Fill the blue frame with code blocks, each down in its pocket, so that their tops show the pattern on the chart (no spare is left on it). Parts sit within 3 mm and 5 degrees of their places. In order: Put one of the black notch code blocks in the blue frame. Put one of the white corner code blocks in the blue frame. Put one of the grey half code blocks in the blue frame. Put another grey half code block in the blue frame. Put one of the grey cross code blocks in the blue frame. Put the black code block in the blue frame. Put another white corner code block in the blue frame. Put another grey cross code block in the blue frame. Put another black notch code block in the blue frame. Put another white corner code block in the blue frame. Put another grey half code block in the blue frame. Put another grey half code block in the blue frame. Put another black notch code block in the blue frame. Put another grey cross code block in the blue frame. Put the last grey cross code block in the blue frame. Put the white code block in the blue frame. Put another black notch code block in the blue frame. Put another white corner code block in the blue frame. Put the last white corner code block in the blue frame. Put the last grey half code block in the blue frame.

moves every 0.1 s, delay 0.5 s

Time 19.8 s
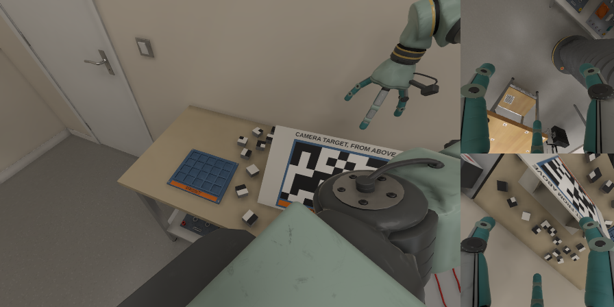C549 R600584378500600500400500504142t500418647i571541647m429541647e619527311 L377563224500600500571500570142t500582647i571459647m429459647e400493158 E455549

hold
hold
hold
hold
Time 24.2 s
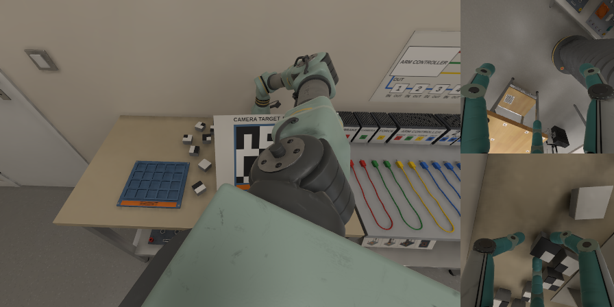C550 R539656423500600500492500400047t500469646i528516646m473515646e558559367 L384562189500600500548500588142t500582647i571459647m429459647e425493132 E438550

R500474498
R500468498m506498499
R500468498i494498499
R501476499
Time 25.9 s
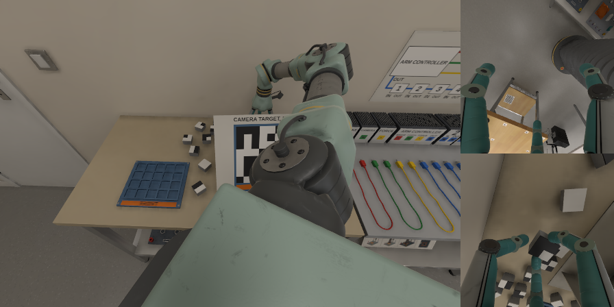C550 R539644422500600500492500400039t500476645i527513646m475512646e564552365 L384562189500600500548500588142t500582647i571459647m429459647e425493132 E438550

R485495493500495500500
R473494488500490500500
R464494484500487500500
R453493479500483500500
R445492476500481500500
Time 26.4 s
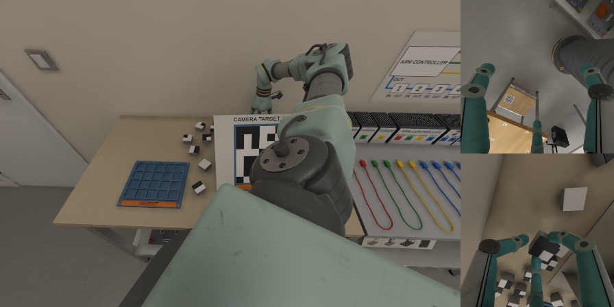C550 R538644422500600500492500400039t500476645i527513646m475512646e564552365 L384562189500600500548500588142t500582647i571459647m429459647e425493132 E438550

R438491474501478500500
R434491472500476501500
R431493471500475501500e469508511
R430493471500474500500
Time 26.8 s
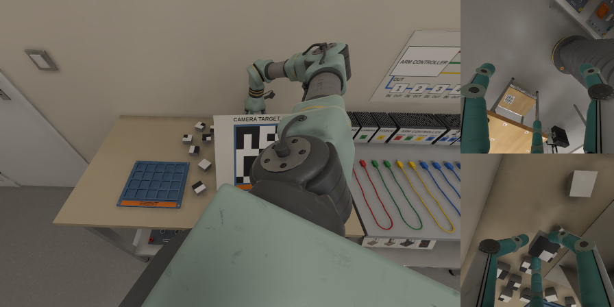C550 R529642418500600500504500400039t500476645i527513646m475512646e564552365 L384562189500600500548500588142t500582647i571459647m429459647e425493132 E438550

R429494471500474500500
R430495470500474500500
R430497470500475500500
R430498470500475500500
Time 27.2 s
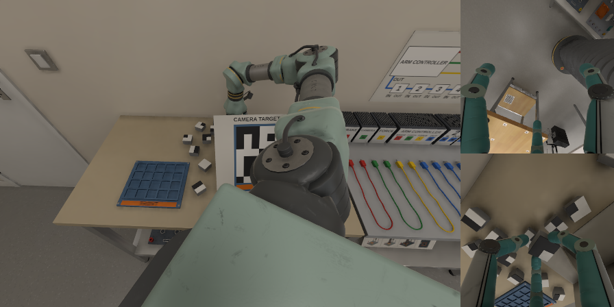C550 R507640410500600500530500405039t500476645i527513646m475512646e559554367 L384562189500600500548500588142t500582647i571459647m429459647e425493132 E438550

R430499470500475500500
R430500470500475500500
R430501471500475500500
R430501471500475500500
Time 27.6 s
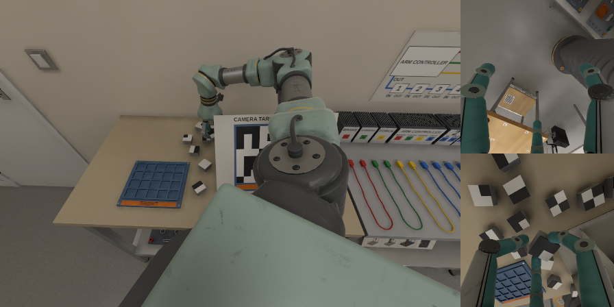C550 R482639400500600500558500419039t500476645i527513646m475512646e545557371 L385562189500600500548500588142t500582647i571459647m429459647e426493132 E438550

R430502471500475500500
R431503471500475500500
R435504472500476499500
R441504474501478499500
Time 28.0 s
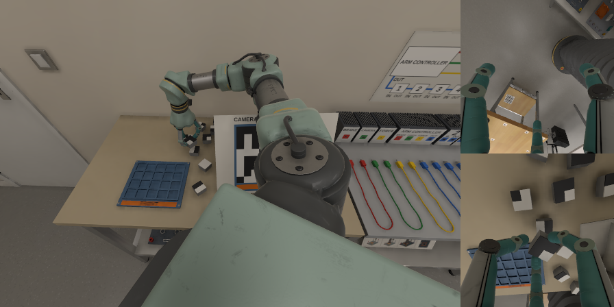C550 R457639390500600500580500440039t500476645i527513646m475512646e526561373 L385562189500600500548500588142t500582647i571459647m429459647e426493132 E438550

R449504478501481500500
R458504482501484500500
R467503486500488500500
R475502489500491500500
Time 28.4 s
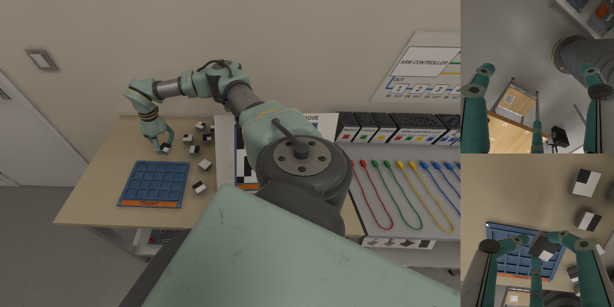C550 R433641381501600500594499467039t500476645i527513646m475512646e503564369 L385562189500600500548500588142t500582647i571459647m429459647e426493132 E438550

R484501492500494500500
R490500495500496501500
R495499497
R498499498500499500500
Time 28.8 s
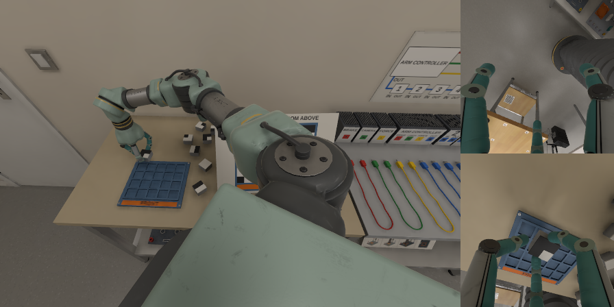C550 R415642374502600501599498489039t500476645i527513646m475512646e483565361 L385562189500600500548500588142t500582647i571459647m429459647e427493132 E438550

R501499499500499500500
hold
hold
hold
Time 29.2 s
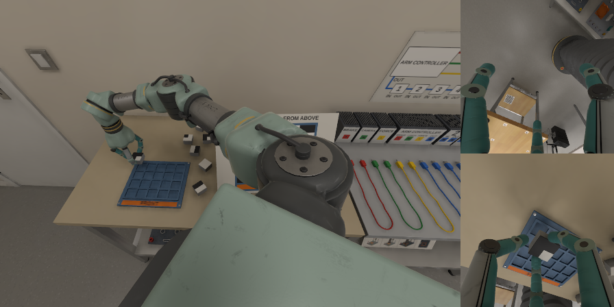C550 R409643371502600500600498496039t500476645i527513646m475512646e475566356 L385562189500600500548500588142t500582647i571459647m429459647e427493132 E438550

hold
hold
R503499501
hold
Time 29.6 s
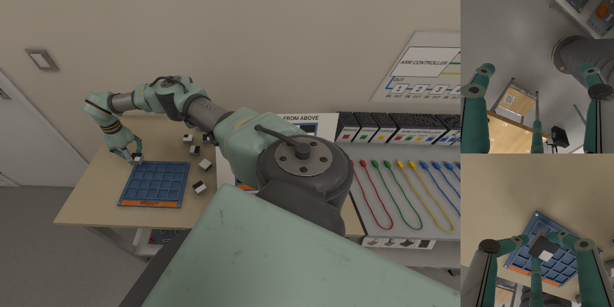C550 R408643371502600500600498497039t500476645i527513646m475512646e474566355 L385562189500600500548500588142t500582647i571459647m429459647e427493132 E438550

R503499501
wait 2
R502499500
R501504500
R500510501500501499500
R500515501
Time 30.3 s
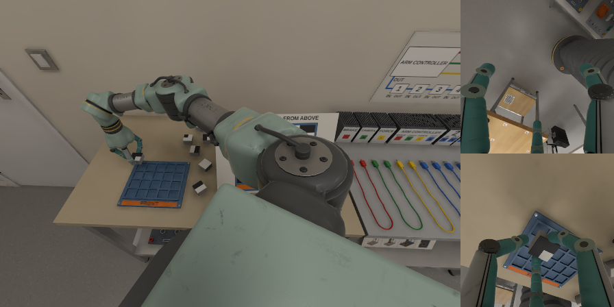C550 R409644371502600500600498497039t500476645i527513646m475512646e474566355 L385562189500600500548500588142t500582647i571459647m429459647e427493132 E438550

R501516500
R501514500
R502512499
R502509499
R502506499
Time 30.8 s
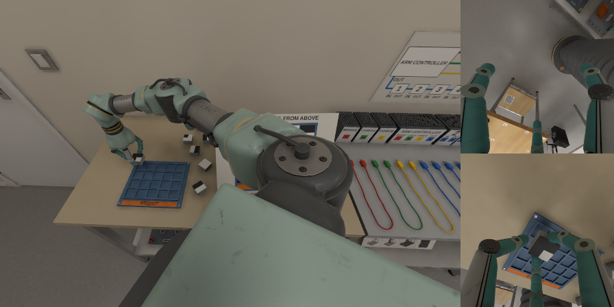C550 R408646372503600500600497497039t500476645i527513646m475512646e473567354 L385562189500600500548500588142t500582647i571459647m429459647e427493132 E438550

R501504499
R502503500
R502502500
R502502500
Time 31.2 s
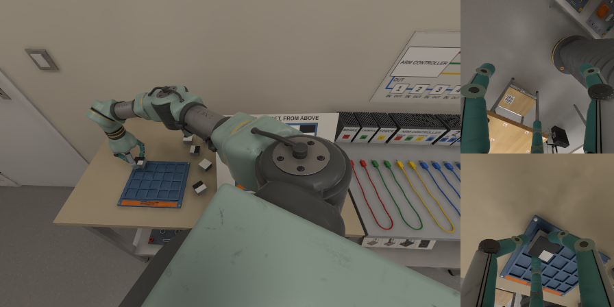C550 R408651372503600500600497497039t500476645i527513646m475512646e471571352 L385562189500600500548500588142t500582647i571459647m429459647e427493132 E438550

Rt500498500i496500499m504500499
R501501500t500494501i500502500m500503500
Rt500487501i507506500m494506500
Rt500489501m494507500
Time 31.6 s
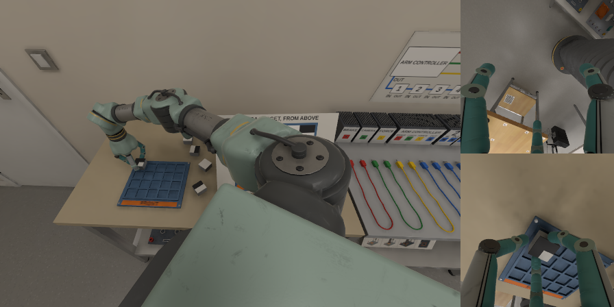C550 R408653372503600500600497496039t500476645i526513646m474512646e470572351 L385562189500600500548500588142t500582647i571459647m429459647e427493132 E438550

Ri506505501m494506500
Rm497503500
Ri501501500m499500500
Rm501499500
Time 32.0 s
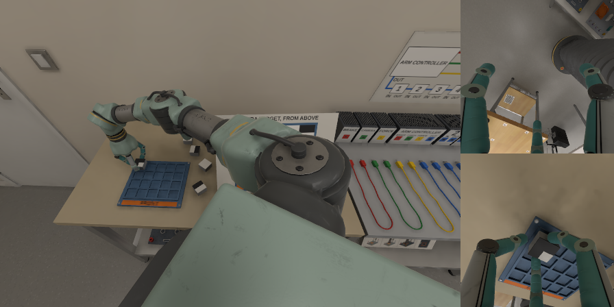C550 R408654372503600500600497496043t500472646i526514646m472513646e470573350 L385562189500600500548500588142t500582647i571459647m429459647e427493132 E438550

hold
hold
R502494499
R502490499
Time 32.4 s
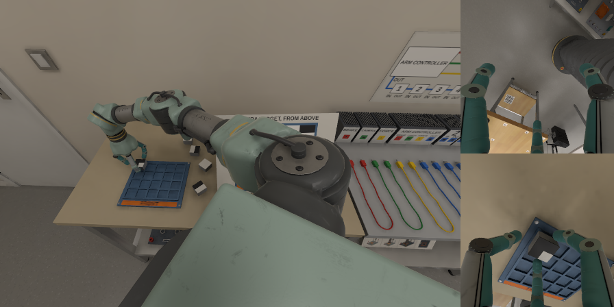C550 R408654372503600500600497497060t500463646i533519647m466520646e470573350 L385562189500600500548500588142t500582647i571459647m429459647e427493132 E438550

R502485500
R503484500
R508483505
R514484510
R523485518500500501500
R530486524
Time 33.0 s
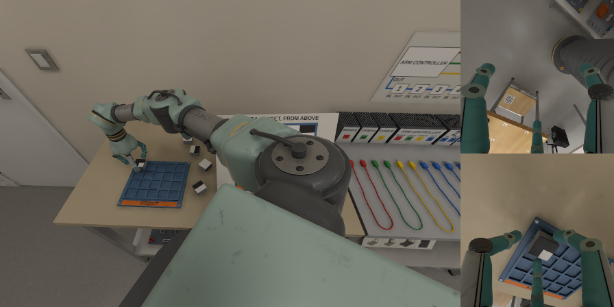C550 R408653372503600500600497497060t500463646i533519646m467519646e470572350 L385562189500600500548500588142t500582647i571459647m429459647e427493132 E438550

R539488532
R545491537500500501500
R551495542
R553498545499500501500
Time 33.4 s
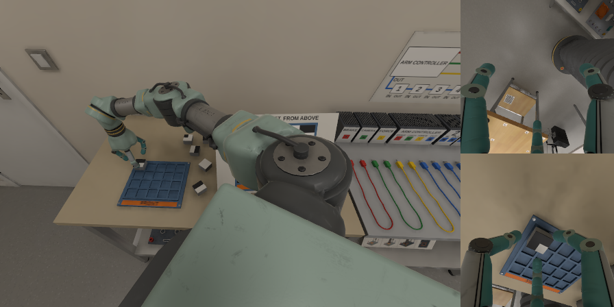C550 R410648374503600501600497497060t500462646i533519646m467519646e473569354 L385562189500600500548500588142t500582647i571459647m429459647e427493132 E438550

R552501544499500501500
R549503541
R542504534500500501500
R536505529
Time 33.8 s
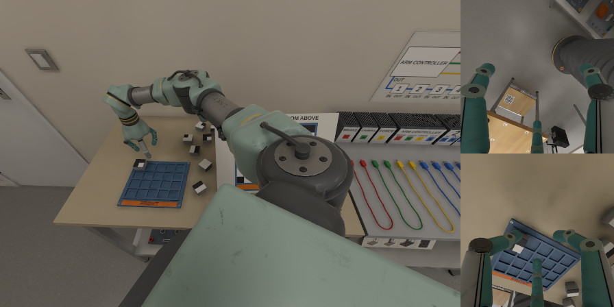C550 R421644384502600501600498497060t500462646i533519646m467519646e485565362 L385562189500600500548500588142t500582647i571459647m429459647e427493132 E438550

R528505522
R522504517
R515502511
R510501507
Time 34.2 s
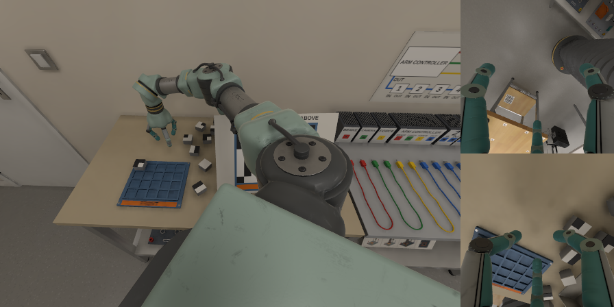C550 R439644399501600500600499497060t500462646i533519646m467519646e499565368 L385562189500600500548500588142t500582647i571459647m429459647e426493132 E438550

R506500504
hold
R502499500
hold
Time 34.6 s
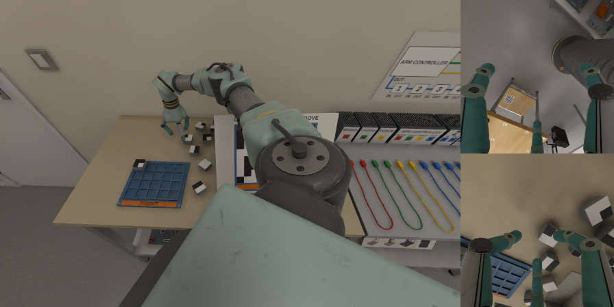C550 R449646408500600500600500497060t500462646i533519646m467519646e505566369 L385562189500600500548500588142t500582647i571459647m429459647e426493132 E438550

hold
hold
hold
R500498498
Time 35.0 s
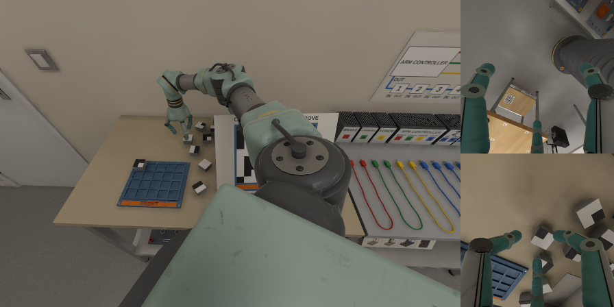C550 R452647410500600500600500497060t500462646i533519646m467519646e506566369 L385562189500600500548500588142t500582647i571459647m429459647e426493132 E438550

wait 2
R500504499500501500500
R500511499
R500517499
R500517498
R500515498t500503499i496497499m505497499
R501511499t500503500i498498500m503499500
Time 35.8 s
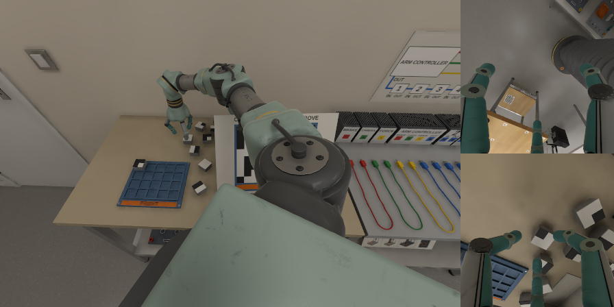C550 R452647410500600500600500496060t500462646i533519646m467519646e506566369 L385562189500600500548500588142t500582647i571459647m429459647e426493132 E438550

R501506499t500504500i497498500m503498500
R502503499t500502500i497499500m503498500
Rt500502501i498499501m502499501
R502499498t500504501i497498501m503498501
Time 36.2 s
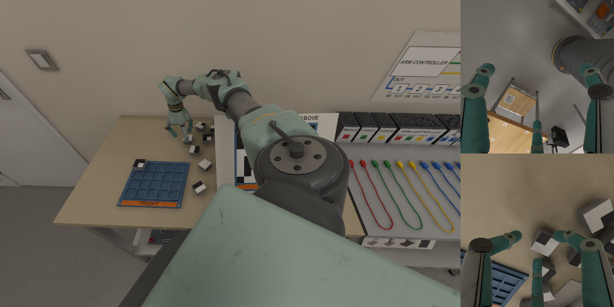C550 R451653410500600500600500496059t500463646i533519646m467519646e503569368 L385562189500600500548500588142t500582647i571459647m429459647e426493132 E438550

R502498499i497498500m504498500
R503497499t500505500i496497500m504498500
R502496499t500502499i497498499m503498499
R502492498t500503498i494497498m506497498
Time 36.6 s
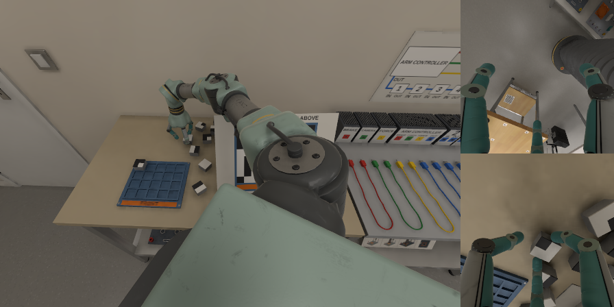C550 R451656410500600500600500496051t500466646i529517646m472516646e502571367 L385562189500600500548500588142t500582647i571459647m429459647e426493132 E438550

R501483498
R502474499t500504499i493497498m507497498
R501468499
R501468499m507498498
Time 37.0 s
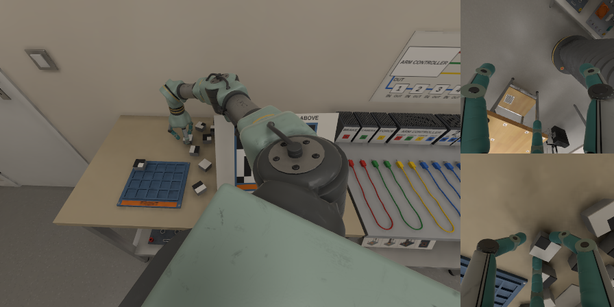C550 R452656410500600500600500496044t500471647i527515647m474515647e502571367 L385562189500600500548500588142t500582647i571459647m429459647e426493132 E438550

R501477498
hold
hold
R501498499
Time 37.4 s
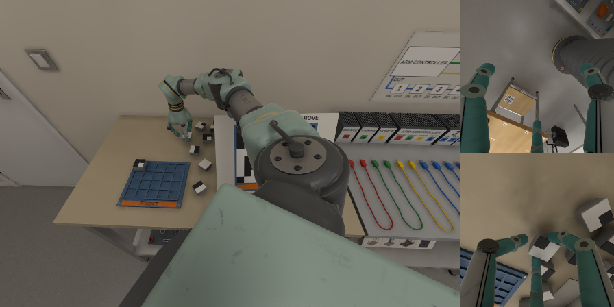C550 R452650410500600500600500496040t500475645i527513646m474513646e505569368 L385562189500600500548500588142t500582647i571459647m429459647e426493132 E438550

hold
R500498498
R496496493
R491494487
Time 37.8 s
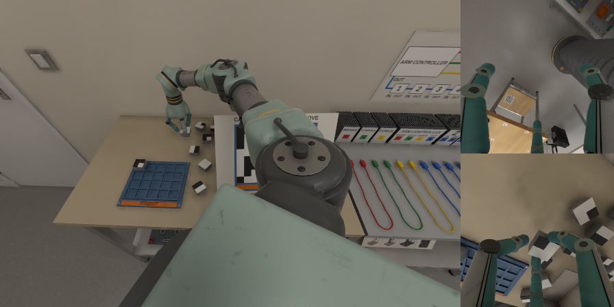C550 R452643410500600500600500496038t500476645i526512646m474512646e507564370 L385562189500600500548500588142t500582647i571459647m429459647e426493132 E438550

R483492479
R477491472
R470491463502500500500
R465491457503501500500
R461492451506501500500
R458493448509500499500
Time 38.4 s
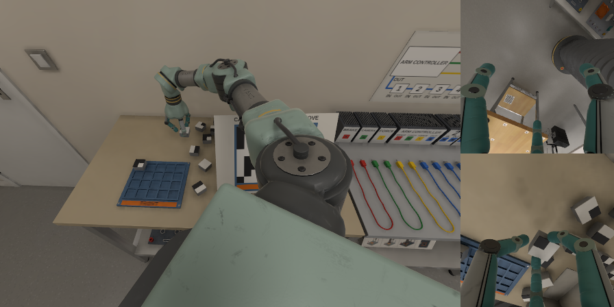C550 R451643408500600500600500496038t500476645i526512646m474512646e507563370 L385562189500600500548500588142t500582647i571459647m429459647e426493132 E438550

R455496445511500499500
R455499445512500499500
R458502448511500499500
R462503453510500499500
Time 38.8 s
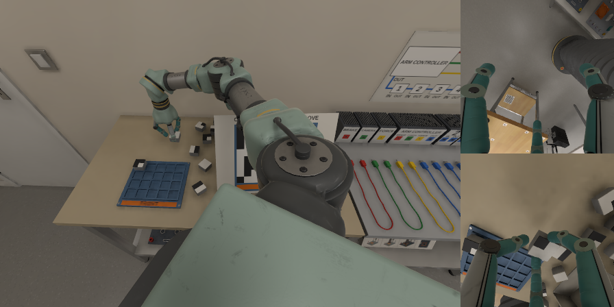C550 R441640397500600502600500496038t500476645i526512646m474512646e504562370 L385562189500600500548500588142t500582647i571459647m429459647e426493132 E438550

R467504460509500499500
R473505466507500499500
R479505473506500500500
R485504479504500500500
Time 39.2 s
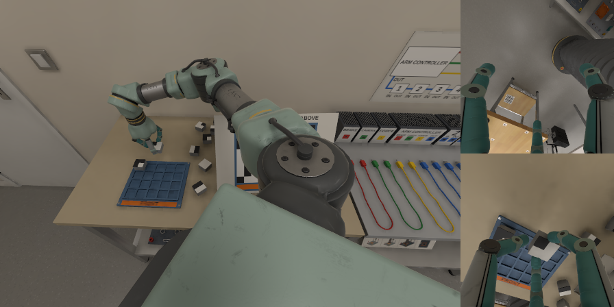C550 R425639380502599514600499495038t500476645i526512646m474512646e492561366 L385562189500600500548500588142t500582647i571459647m429459647e426493132 E438550

R490502486503500500500
R494501491502500500500
R497500495
hold
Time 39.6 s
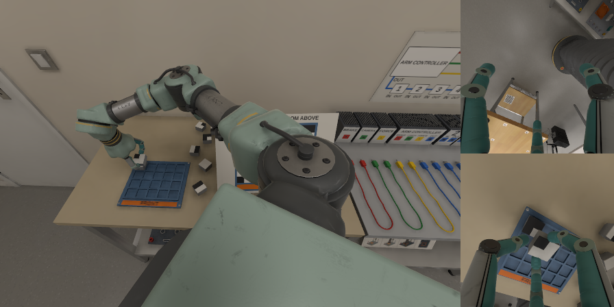C550 R413641365503597525600498495038t500476645i526512646m474512646e478562359 L385562189500600500548500588142t500582647i571459647m429459647e427493132 E438550

hold
hold
hold
hold
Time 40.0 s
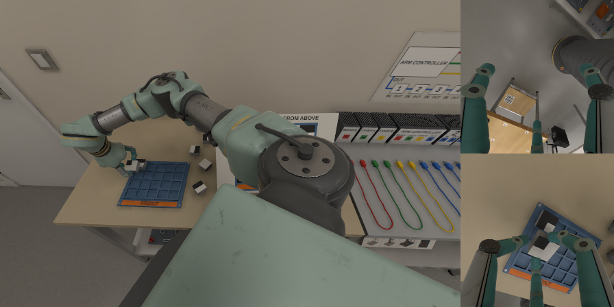C550 R408643360503596529600498495038t500476645i526512646m474512646e472563354 L385562189500600500548500588142t500582647i571459647m429459647e427493132 E438550

hold
R502499501
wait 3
R501504501500501499500
R502510501
R502516500
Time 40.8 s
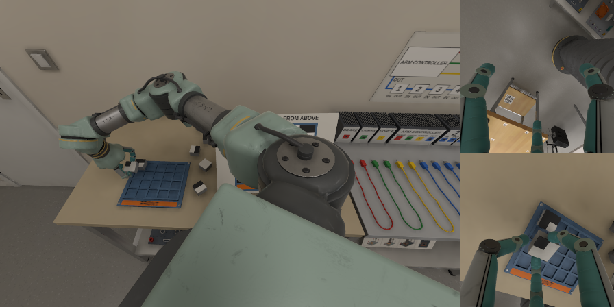C550 R407643359503596529600498495038t500476645i526512646m474512646e472564354 L385562189500600500548500588142t500582647i571459647m429459647e427493132 E438550

R502517500
R501515500
R501511502
R501507502
R502504501
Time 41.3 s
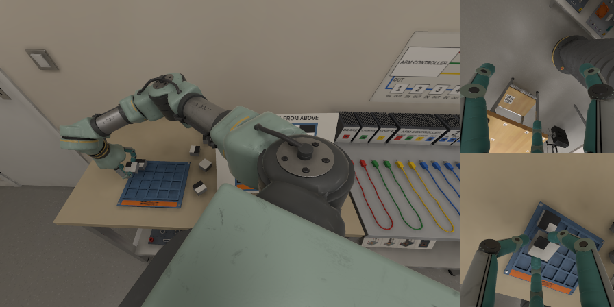C550 R407644359504596529600497494038t500476645i526512646m474512646e471565353 L385562189500600500548500588142t500582647i571459647m429459647e427493132 E438550

R502503500
R502502500
R501502499
R501501499
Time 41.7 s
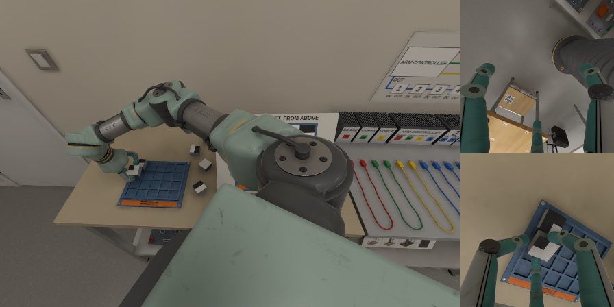C550 R407650360505596529600497494038t500476645i526512646m474512646e470568352 L385562189500600500548500588142t500582647i571459647m429459647e427493132 E438550

Rt500498501i495500499m505500499
R500499500t500494501i499502500m500502500
Rt500487501i506506500m493506500
Rt500488501i507507500m493507500
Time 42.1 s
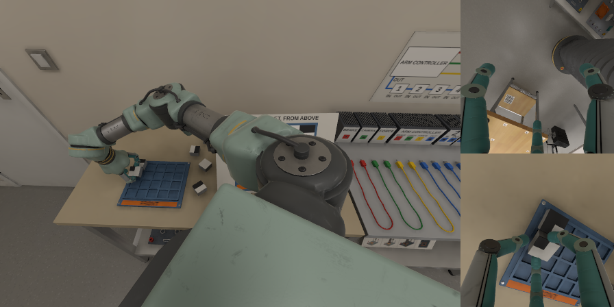C550 R408652360505596529600497494038t500476645i526512646m474512646e470570351 L385562189500600500548500588142t500582647i571459647m429459647e427493132 E438550

Rm494506500
Ri503502500m497502500
Rm499500500
hold
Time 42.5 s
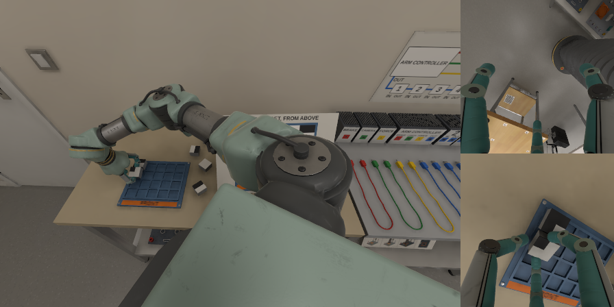C550 R407653360505596529600497494041t500474646i527513646m474513647e470570351 L385562189500600500548500588142t500582647i571459647m429459647e427493132 E438550

hold
R502495500
R502490500
R502484500
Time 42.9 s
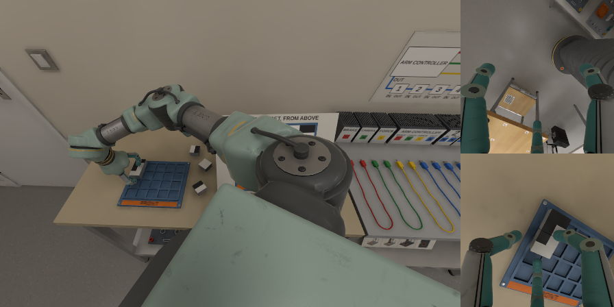C550 R407653360505596529600497494060t500462647i533519646m467519647e470570351 L385562189500600500548500588142t500582647i571459647m429459647e427493132 E438550

R503482501
R508482506499503501500
R515483512497507502500
R524484521495512504500
R532486528493517505500
R542489536492522506500
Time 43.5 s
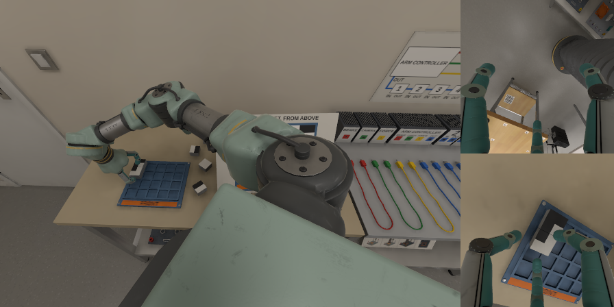C550 R407649360504596529600497494060t500462647i533519646m467519647e470568352 L385562189500600500548500588142t500582647i571459647m429459647e427493132 E438550

R548490542490525507500
R555492548489529507500
R558492552488531506500
R561495553488533505500
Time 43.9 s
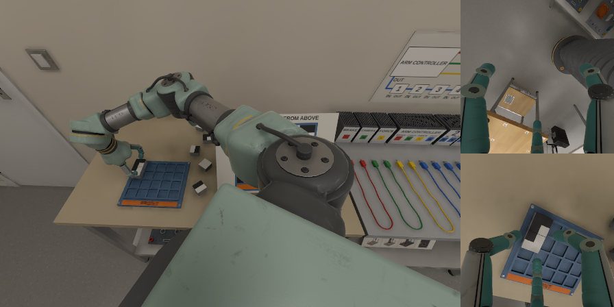C550 R412644364504597525599500485060t500462647i533519646m467519647e475565356 L385562189500600500548500588142t500582647i571459647m429459647e427493132 E438550

R561496553490533504500
R561498552498533504500
R561500552507533503500
R561503551514534503500
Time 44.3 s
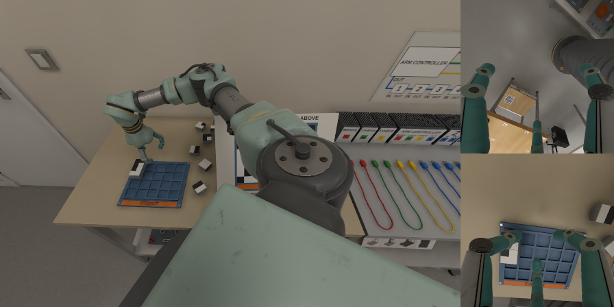C550 R429641378502599513589504455060t500462647i533519646m467519647e493564366 L385562189500600500548500588142t500582647i571459647m429459647e427493132 E438550

R560504549517533504500
R557505546517531505500
R552506542517528506500
R544506537515524506500
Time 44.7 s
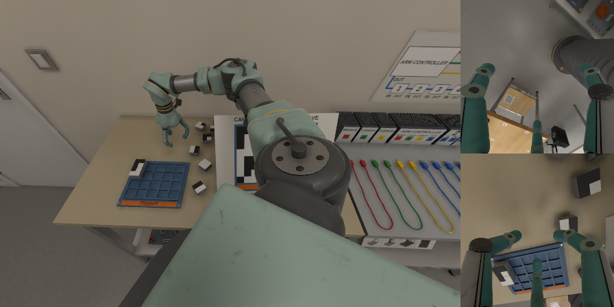C550 R449640397500600504564503423060t500462647i533519646m467519647e512564371 L385562189500600500548500588142t500582647i571459647m429459647e426493132 E438550

R537506530513520506500
R529505524510515505500
R523504518508511505500
R516502512505508503500
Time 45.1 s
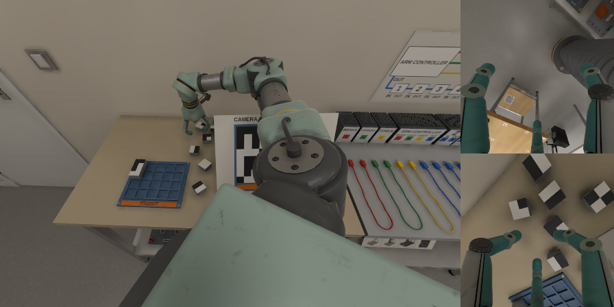C550 R470642414500597523529522407060t500462647i533519646m467519647e529563372 L385562189500600500548500588142t500582647i571459647m429459647e426493132 E438550

R511501507503505502500
R506499504502503501500
R504499501
hold
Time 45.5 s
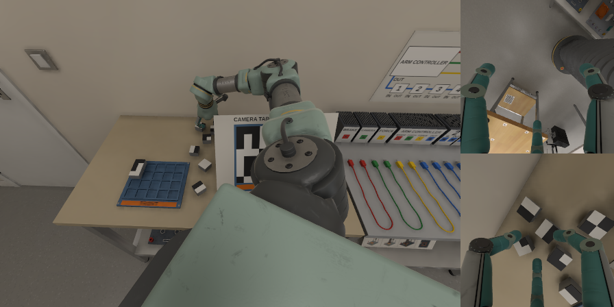C550 R482645425501593537505537407060t500462647i533519646m467519647e539564371 L385562189500600500548500588142t500582647i571459647m429459647e426493132 E438550

R501499499
hold
hold
hold
